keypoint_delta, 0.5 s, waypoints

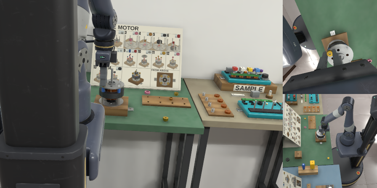R -112 369 981, 0 100 0, -3 0 100, 19. Base. Camera 491, 3 38 92, 100 -7 0

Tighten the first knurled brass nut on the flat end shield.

R500500499482501529518501472 B500500500
